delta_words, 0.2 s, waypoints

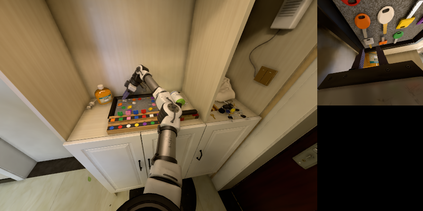R -245 411 635, -64 76 -11, 17 0 -98, 34. Base. Head -12 38. Camera 457, 0 61 79, 100 0 0

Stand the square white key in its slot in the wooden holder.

R down 8 near 2 tipaway 0 E500500
